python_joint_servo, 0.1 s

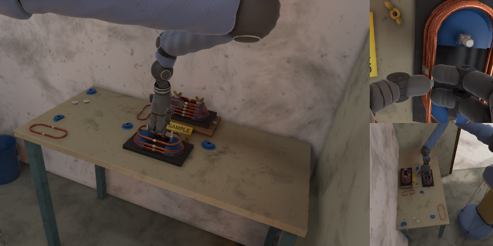R joints 77 81 -104 111 -60 -17 -45, 561 -602 71, 12 -4 -99, -94 31 -13, 0, tips 0 -12 158, 15 10 159, -15 10 159. Torso joints 841. Base. Camera -435 -689 702, 86 0 -51, 5 -99 9
arm.servo_j([1.339, 1.420, -1.810, 1.946, -1.050, -0.297, -0.791])
arm.gripper.move(0.000)
arm.move_thumb(0.000, -0.012, 0.158)
arm.move_index(0.015, 0.010, 0.159)
arm.move_middle(-0.015, 0.010, 0.159)
torso.move(0.841)
base.move(0.000, 0.000, 0.000)

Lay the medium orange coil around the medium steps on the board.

arm.servo_j([1.329, 1.416, -1.812, 1.940, -1.034, -0.304, -0.797])
arm.move_thumb(0.000, 0.003, 0.148)
arm.move_index(0.015, -0.003, 0.152)
arm.move_middle(-0.015, -0.004, 0.151)
